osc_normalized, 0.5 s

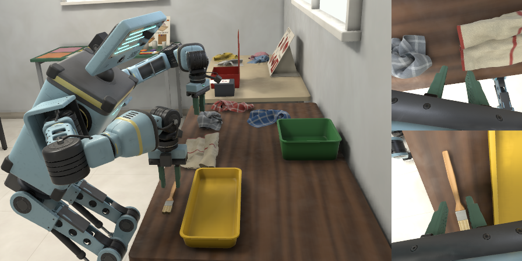R 433 -322 50, 0 1 -100, 100 0 0, 34. L 473 172 121, 0 1 -100, -40 -92 -1, 34. Base. Camera 674 -1431 645, -13 93 -35, 99 11 -6

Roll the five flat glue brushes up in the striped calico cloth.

[0.002, 0.134, 0.118, 0.002, 0.011, -0.204, 0.37, -0.048, -0.143, -0.093, -0.004, -0.012, 0.350, 0.37, 0.000, 0.000, 0.000]
